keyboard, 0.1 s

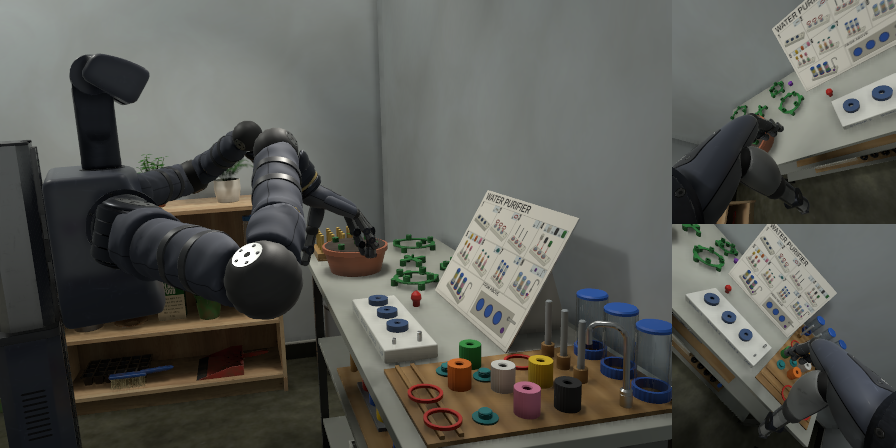R -13 260 1016, 0 100 0, 91 0 41, 96, tips 15 -12 123, 21 106 124, 4 106 125, -13 107 122, -28 104 102. L -114 255 1445, 0 100 0, -91 0 -41, 96, tips 15 12 123, 21 -106 124, 4 -106 125, -13 -107 122, -28 -104 102. Base. Camera 502, -1 20 98, 100 5 0

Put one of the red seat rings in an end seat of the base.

B 0 0 2.3
